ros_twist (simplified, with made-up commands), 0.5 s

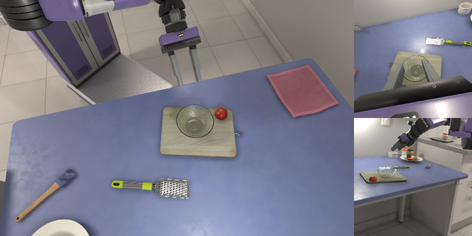R 762 -163 221, 63 -38 -67, -52 -85 0, 48. Camera 962 -492 704, -28 37 -89, 79 61 1

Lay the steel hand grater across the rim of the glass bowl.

twist: {linear: {x: 0.008, y: -0.175, z: -0.137}, angular: {x: -0.14, y: -0.21, z: 0.41}}
gripper: {position: 0.048}
